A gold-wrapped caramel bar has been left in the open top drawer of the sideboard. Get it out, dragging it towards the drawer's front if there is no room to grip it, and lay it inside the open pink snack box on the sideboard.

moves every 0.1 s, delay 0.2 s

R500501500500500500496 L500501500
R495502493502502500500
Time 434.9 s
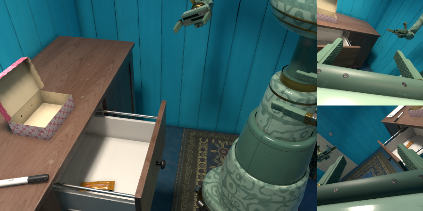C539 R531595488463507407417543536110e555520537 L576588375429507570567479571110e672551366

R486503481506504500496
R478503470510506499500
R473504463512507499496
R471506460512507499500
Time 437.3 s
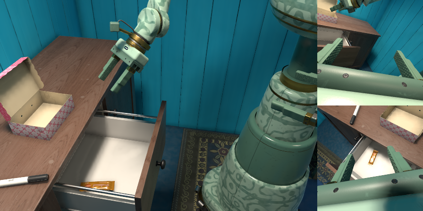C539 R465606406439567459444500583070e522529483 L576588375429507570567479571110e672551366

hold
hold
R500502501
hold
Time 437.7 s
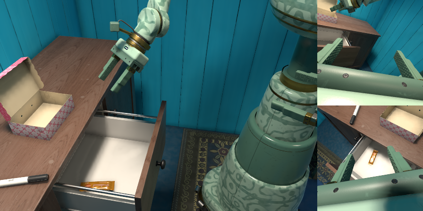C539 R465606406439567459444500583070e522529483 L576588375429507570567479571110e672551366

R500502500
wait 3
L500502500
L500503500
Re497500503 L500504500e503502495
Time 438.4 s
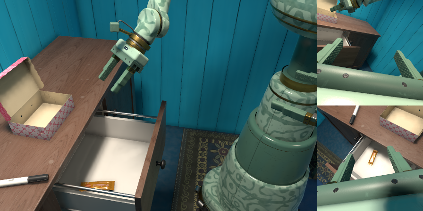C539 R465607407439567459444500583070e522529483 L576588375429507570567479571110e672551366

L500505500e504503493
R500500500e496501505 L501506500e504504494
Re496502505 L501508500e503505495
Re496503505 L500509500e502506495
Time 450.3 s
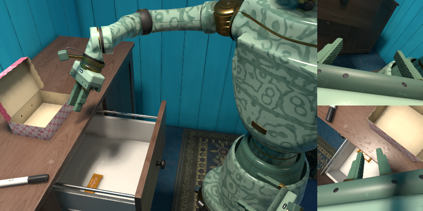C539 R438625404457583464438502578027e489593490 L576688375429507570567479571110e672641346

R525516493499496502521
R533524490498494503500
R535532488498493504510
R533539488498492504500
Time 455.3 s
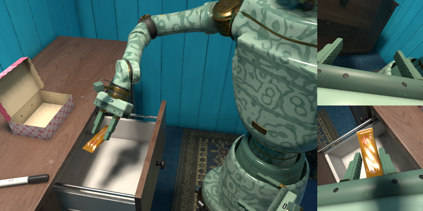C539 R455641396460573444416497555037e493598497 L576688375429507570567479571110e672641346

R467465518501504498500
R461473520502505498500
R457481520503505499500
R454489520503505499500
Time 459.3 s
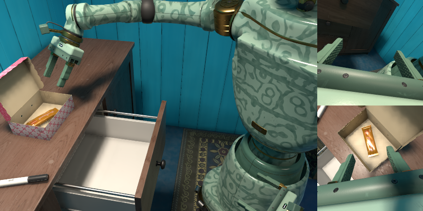C539 R419614427456579457427496568067e492586500 L576688375429507570567479571110e672642345

R506495506
hold
hold
hold
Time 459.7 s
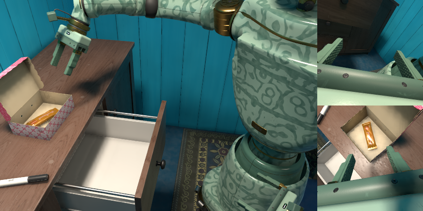C539 R424609431456579457427496568067e496583506 L576688375429507570567479571110e672642345

hold
hold
hold
hold
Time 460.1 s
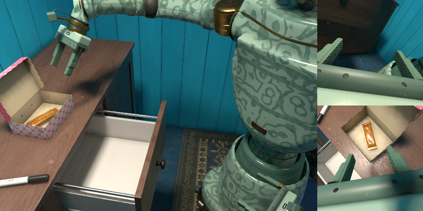C539 R424609431457579457427496568067e496583506 L576688375429507570567479571110e672642345

hold
hold
hold
hold
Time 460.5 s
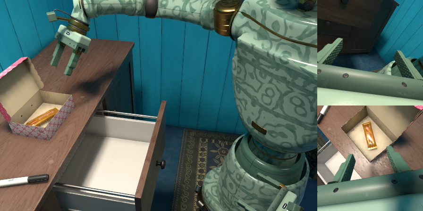C539 R424609431457579457427496568067e496583506 L576688375429507570567479571110e672641345

done
